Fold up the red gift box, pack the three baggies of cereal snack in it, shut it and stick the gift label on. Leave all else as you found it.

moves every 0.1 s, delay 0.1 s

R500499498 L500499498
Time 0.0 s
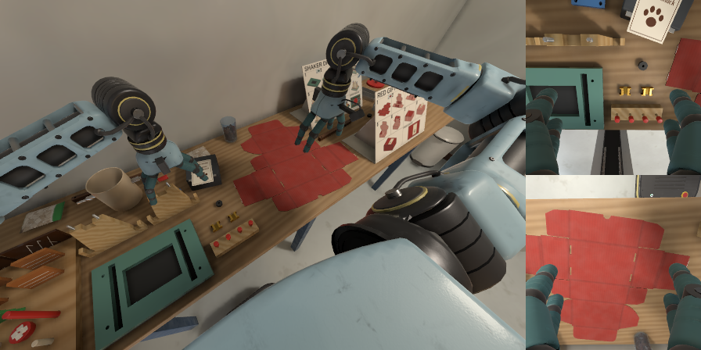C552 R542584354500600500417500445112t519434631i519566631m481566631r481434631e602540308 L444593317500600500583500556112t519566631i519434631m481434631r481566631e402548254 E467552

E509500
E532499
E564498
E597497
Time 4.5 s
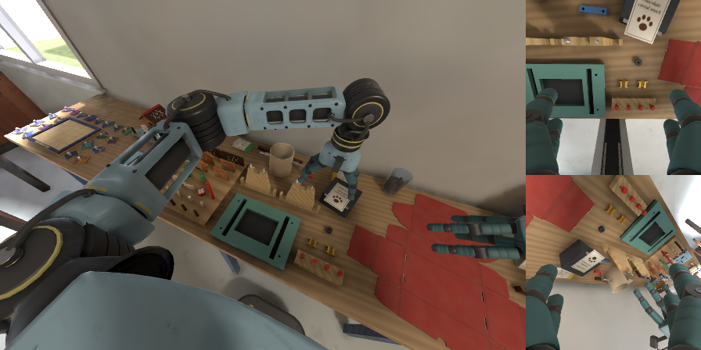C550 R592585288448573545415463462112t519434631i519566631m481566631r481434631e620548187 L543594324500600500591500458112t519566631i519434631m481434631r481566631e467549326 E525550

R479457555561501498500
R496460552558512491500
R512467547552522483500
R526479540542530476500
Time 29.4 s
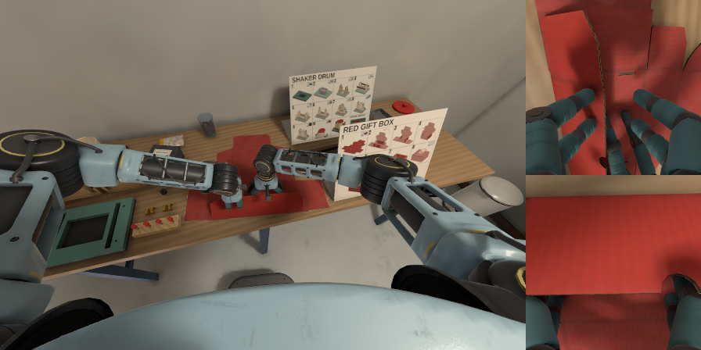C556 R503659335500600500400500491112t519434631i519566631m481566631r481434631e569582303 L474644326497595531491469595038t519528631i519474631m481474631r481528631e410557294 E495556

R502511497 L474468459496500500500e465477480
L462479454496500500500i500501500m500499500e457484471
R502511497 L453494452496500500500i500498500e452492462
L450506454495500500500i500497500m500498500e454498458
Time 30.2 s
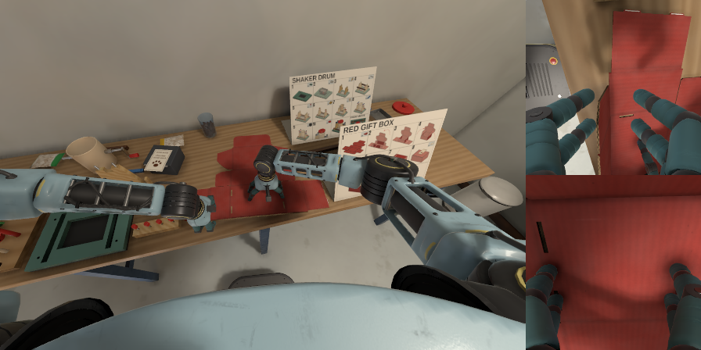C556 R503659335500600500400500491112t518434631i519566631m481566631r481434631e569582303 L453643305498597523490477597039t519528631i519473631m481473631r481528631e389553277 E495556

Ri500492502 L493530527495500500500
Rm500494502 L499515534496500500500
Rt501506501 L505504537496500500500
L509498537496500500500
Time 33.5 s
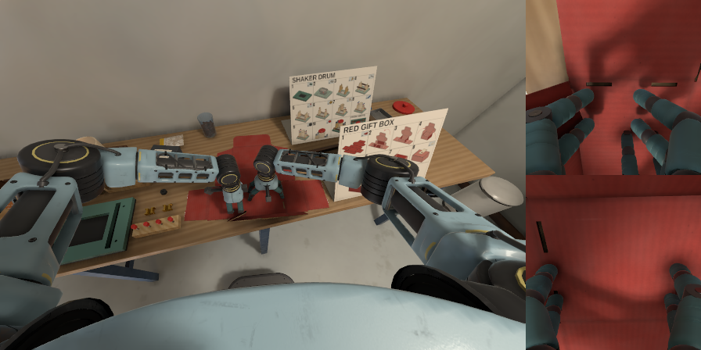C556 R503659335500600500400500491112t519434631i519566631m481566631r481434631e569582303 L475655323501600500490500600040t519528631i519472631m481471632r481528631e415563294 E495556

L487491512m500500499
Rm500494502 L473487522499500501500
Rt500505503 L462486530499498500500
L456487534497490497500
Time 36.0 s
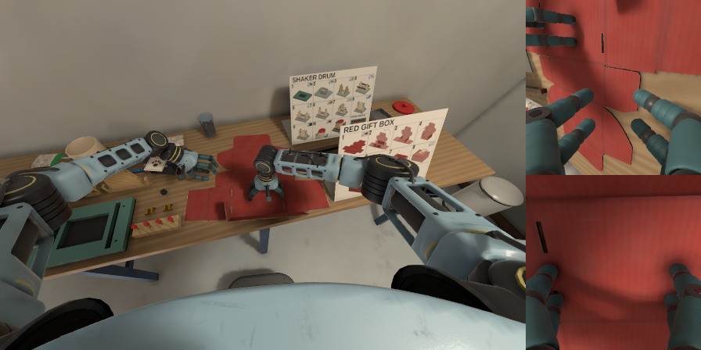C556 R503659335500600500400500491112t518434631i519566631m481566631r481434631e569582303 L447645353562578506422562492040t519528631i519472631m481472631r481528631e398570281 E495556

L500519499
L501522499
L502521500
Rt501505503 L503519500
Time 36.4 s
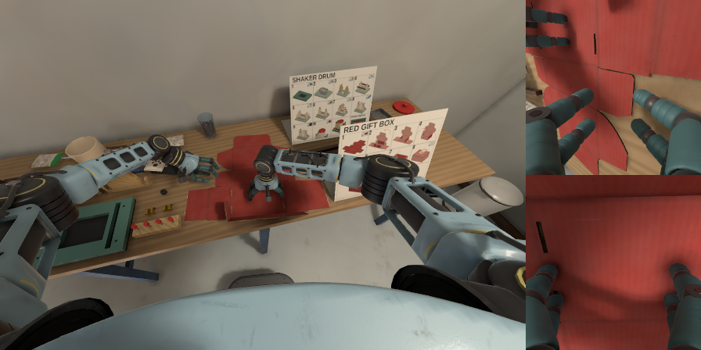C556 R503659335500600500400500491112t518434631i519566631m481566631r481434631e569582303 L447650352562578506422562492040t519528631i519472631m481472631r481528631e400573282 E495556

L504512500
L505507500
Rt500505502 L507502501500500500500
L511501501
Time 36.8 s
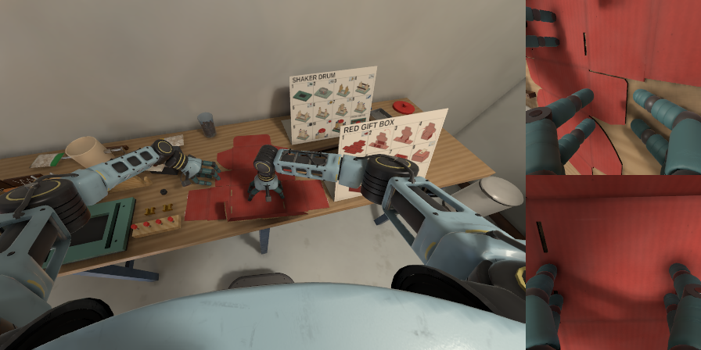C556 R503659335500600500400500491112t519434632i519566631m481566631r481434631e569582303 L448655352562578506422562492039t519528631i519472631m481472631r481528631e402576282 E495556

L516501501
L520501502
Ri500493502 L516501501
L511501501t500501500
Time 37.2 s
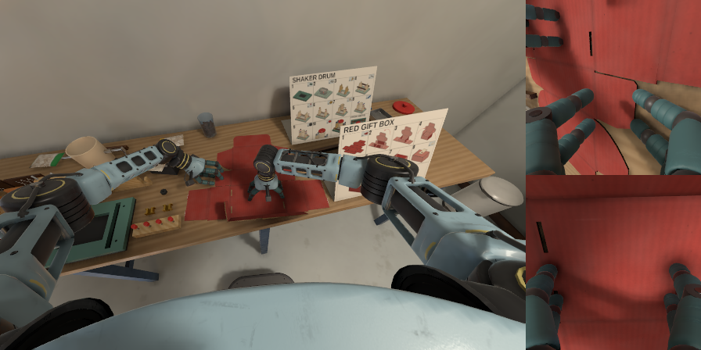C556 R503659335500600500400500491112t519434632i519566631m481566631r481434631e569582303 L451655353562578506422562492039t519527631i519472631m481472631r481527631e403576283 E495556

Rt500506501m500496502
hold
Lt500497500i500505499m500504500r500495500
Lt500492499i500512498m500512498r500488498
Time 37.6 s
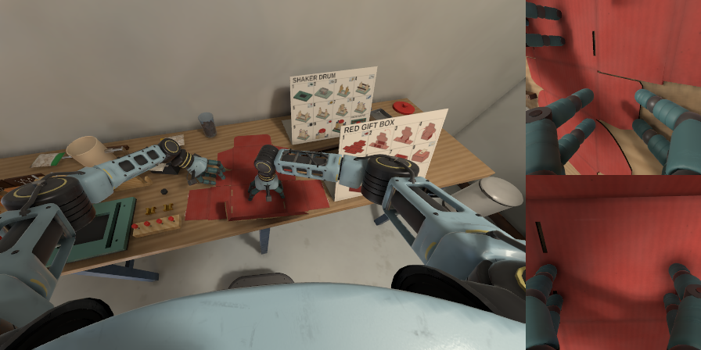C556 R504659336500600500400500491112t518434631i519565631m481566631r481434631e570582304 L453654354561579506422562491042t519530631i519472631m481472631r481530631e404576284 E495556

Lt500487497i500519495m500518495r500480495
Ri500494503 Li500514496m500514496r500483496
Rr500507503 Lt500495500i500501500m500501500r500492499
Rm500497501 L509499499t500498500i500494502m500494502r500496499
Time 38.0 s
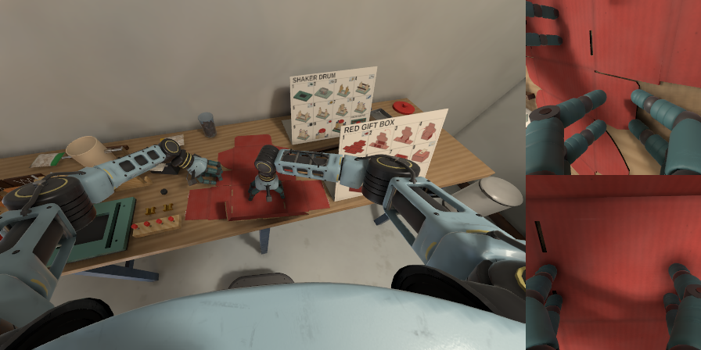C556 R504659335499600500400500492112t519434631i519565631m481565632r481433631e571582303 L452655353561579506421561491021t519525630i519487628m481487627r481524630e405576284 E495556

R502510497i500495502 L509498498t500500501i500491503m500491503r500498500
L509496498i500492502m500492502r500498500
Rt500505503m500498501r500508503 L508495499500500499500t500499500i500494501m500494501r500498500
Ri500496501m500498500 L508493499500500500500t500499500i500495501m500495501r500498500
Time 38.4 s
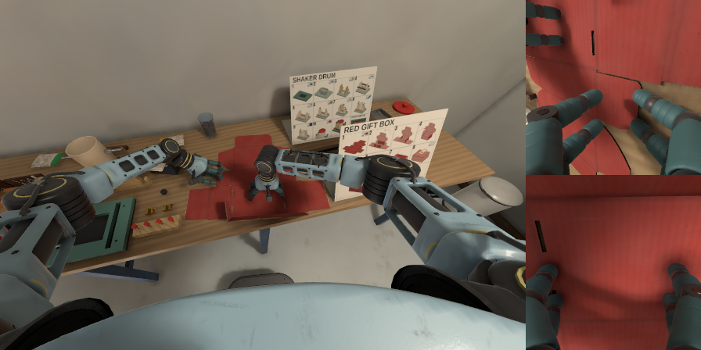C556 R504658335499600500400499492112t519434631i519565632m481565632r481433631e571582303 L453654353561579506422561492032t518528631i519480630m481480630r481528631e404576284 E495556

L508491499500500501500r500497500e498491502
Rm500499500 L508488499500500502500r500497500
L508487499499500503500t500494499i500502499m500502499r500492498
Rt500505501 L510487499499500504500t500492499i500506499m500506499r500489498
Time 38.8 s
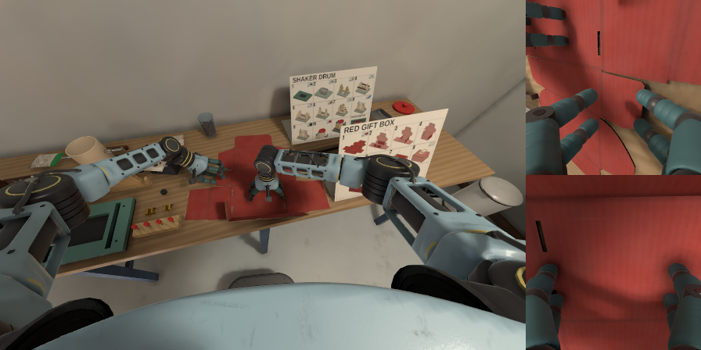C556 R504659335500600500400500492112t519434632i519565631m481565631r481434631e570582303 L454652353560580507420560492039t518531631i519476631m481475631r481531631e403573284 E495556

Ri500496501 L511487500499500505500
Rt500504501 L513488500499501507500
Rr500508502 L514488500499500508500
Ri500497502m500499501 L516489500499500509500t501496499i500498500m500498500r500494499
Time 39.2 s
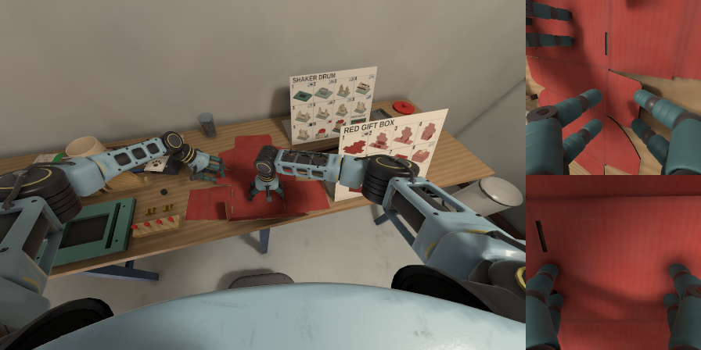C556 R504659335500600500400500492112t519435631i519565631m481565631r481434631e570582303 L455648353554584506417555492031t518528631i519481630m481481630r481528631e402569285 E495556

L516490500499500510500t501498500i500496501m500496501r500497500
L517491500498500510500i500495501m500495501
L517492500498500510500i500495500r500498500
Rt500503501r500507502 L517493500499500511500i500496500m500497500r500498500
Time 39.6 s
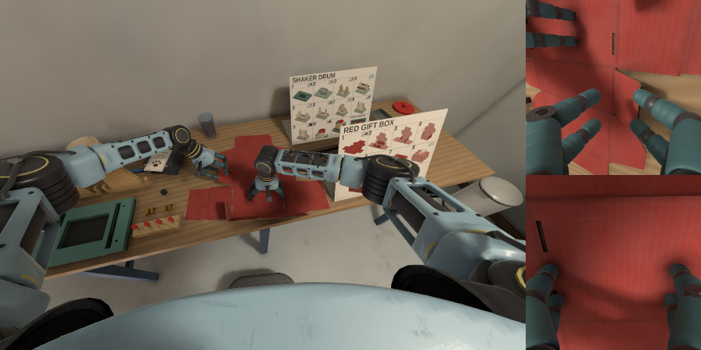C556 R504659335500600500400500492112t519435631i519566631m481566631r481435631e570582303 L458644354544590505411544491033t519528631i519478630m481478630r481527631e404564288 E495556

L517494500499500511500t500499500m500497500r500498500
L514496500499500508500i500498500r500499500
Rt500502501 L509498500
Rr500506502 L505500500500500502500
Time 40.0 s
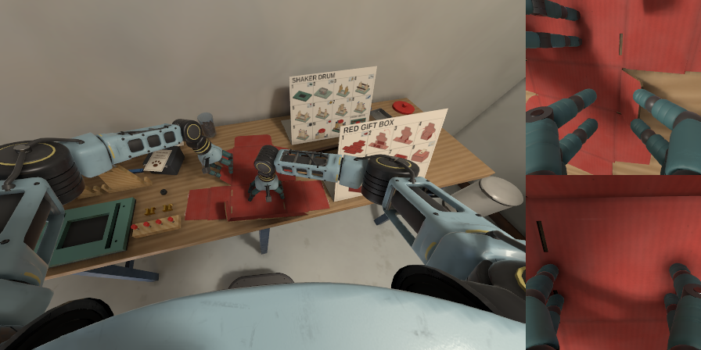C556 R503659335500600500400500492112t519435631i519566631m481566631r481435631e570582303 L462642354533594504406533491037t519528631i519475630m481474631r481527631e408560292 E495556

Lm500499500
Rr500506503
Rt500502501i500496501
Rr500506503 L500501499500500499500i500499500
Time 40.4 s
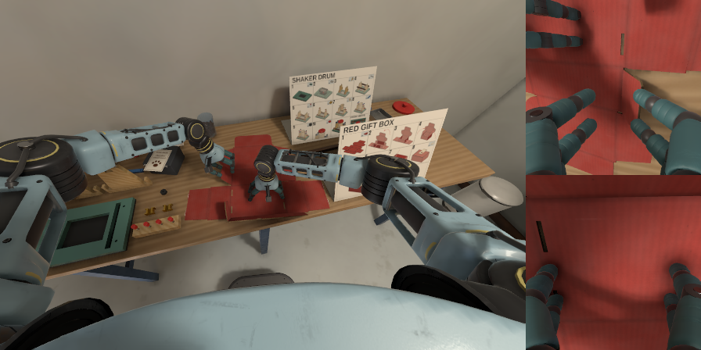C556 R503659335500600500400500492112t519435631i519566631m481566631r481434631e570582303 L463642354531595504406531491038t519528631i519474630m481474631r481528631e409560292 E495556

Rt500502501 L490500498500500496500
Rm500499500 L479500497500500493500e483502490
L468506497501500488500t500501500i500499500m500499500r500501500
L465514497501500484500t500501500
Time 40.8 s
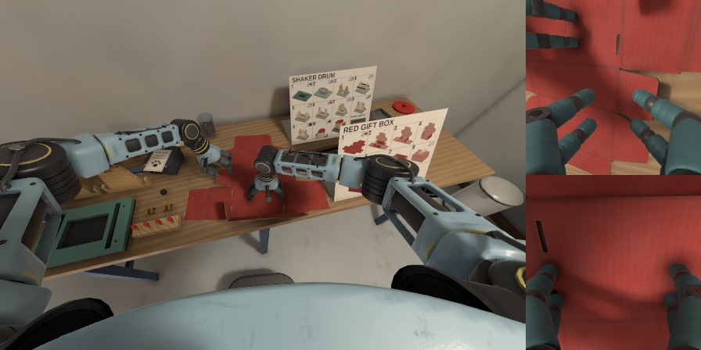C556 R503659335500600500400500492112t519434631i519566631m481566631r481434631e569582303 L459642353536593503407536491038t519527631i519473630m481473631r481527631e406560291 E495556

Rr500506502 L473520497502500485500
L485515498501500490500
Rt500501500
L499503500
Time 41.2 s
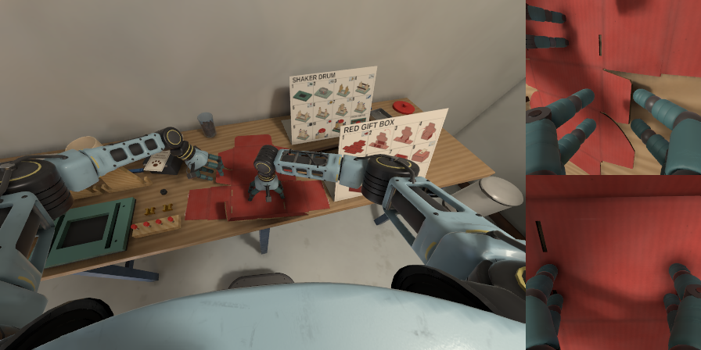C556 R503658335500600500400500492112t519434631i519566631m481566631r481434631e570582303 L452646353549587505413549491039t519528631i519473630m481473631r481528631e401565285 E495556

Ri500497501
Rm500500501
Rt500501501
L500507500500500497500
L500516501501500493500
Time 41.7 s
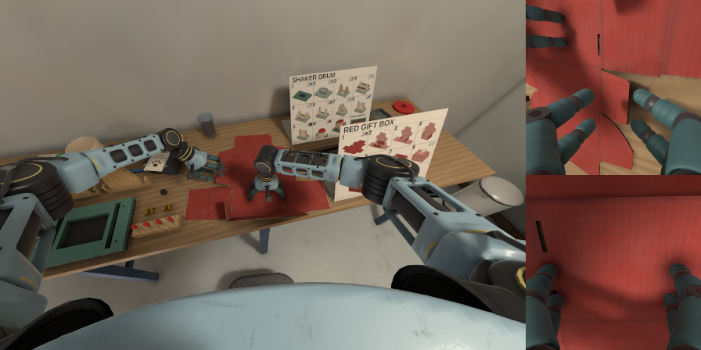C556 R503659335500600500400500492112t519434631i519566631m481566631r481434631e570582303 L451647353549587505414550491039t519528631i519473630m481473631r481528631e400566285 E495556

L507518501
R501511498i500498502 L517513502501500499500
Rr500506502 L528502502499500510500
L533492503498500520500
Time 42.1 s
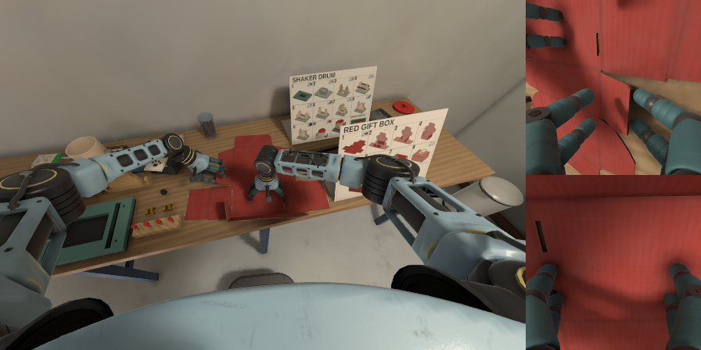C556 R503658335500600500400500492112t519434631i519566631m481566632r481434631e570582303 L454651353553585505416553492039t519528631i519473630m481473631r481528631e403571285 E495556

Rm500500499 L535486504498500525500e531469527
L535484504498499524500e537470528
L535487504499499519500
L536492504499500514500t500499500
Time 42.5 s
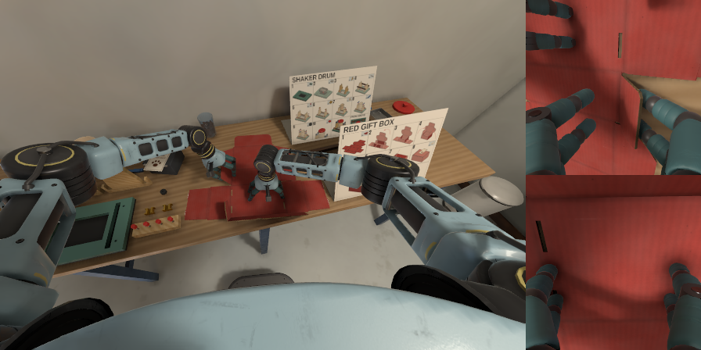C556 R503658335500600500400500491112t519434631i519566632m481566631r481434631e569582303 L465648354531595503406532490040t519529631i519473630m481473631r481529631e411563293 E495556

Ri500497500 L536500504r500499500
L536507504500500504500
L532514503
L527519502t500498500
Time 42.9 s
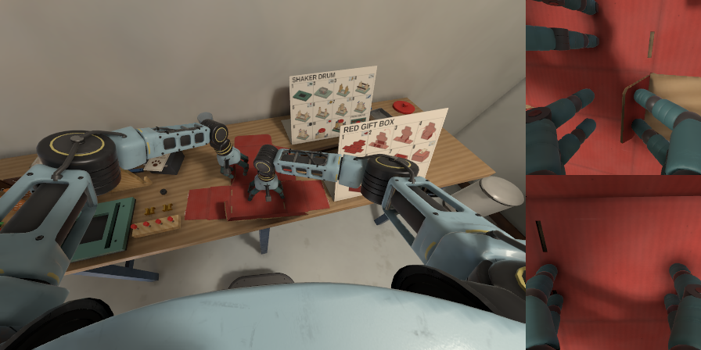C556 R503658335500600500400500491112t519434631i519566631m481566631r481434631e569582303 L476648355522597502403522490040t519529631i519473630m481473631r481529631e422561298 E495556

L519516501r500498500
Rm500500501
L504505500r500499500
hold
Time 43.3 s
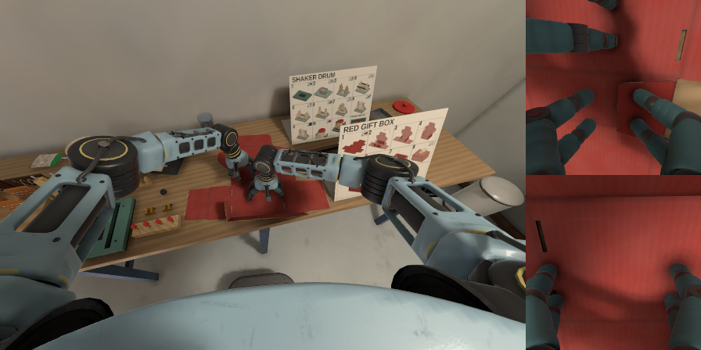C556 R503658335500600500400500492112t519434631i519566631m481566631r481434631e569582303 L481652356522598502403522490039t519528631i519473630m481473631r481528631e429565299 E495556

hold
Rt500502500
Ri500498502 Lt499500500r500501500
hold
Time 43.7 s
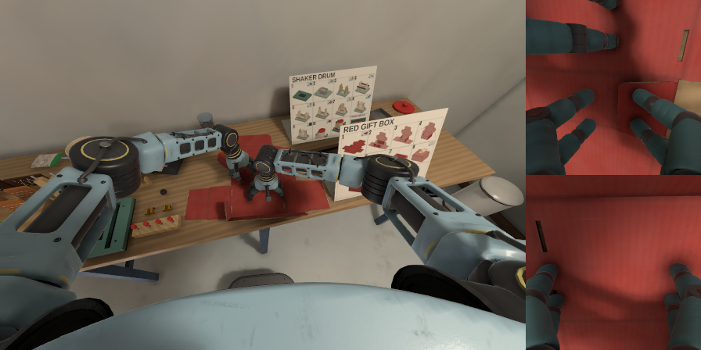C556 R503658335500600500400500492112t519434631i519566631m481566631r481434631e569582303 L481652356522597502403522490039t519527631i519473630m481473631r481528631e429565299 E495556

hold
L499501501
Ri500497501m500499500
hold
Rt499501501 Lt501501500
Ri500497501m500499501r500505502
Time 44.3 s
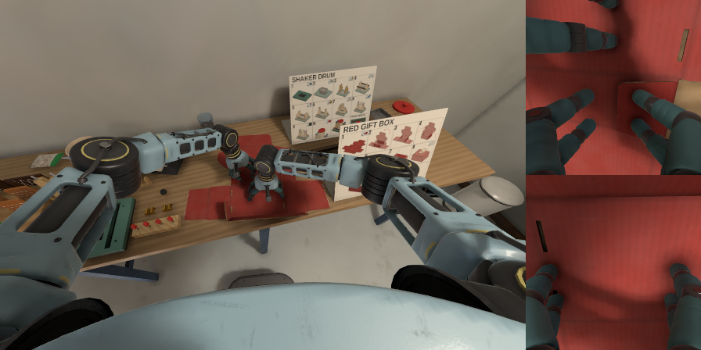C556 R503658335500600500400500491112t519434631i519566631m481566631r481434631e569582303 L481653356522597502403522490038t518527631i519473630m481473631r481528631e429566299 E495556

hold
Rt500501501
Ri500497501m500498500 L498499500
L494494500
Ri500497501 L488489499i500499501
L479483498499500503500e484484500
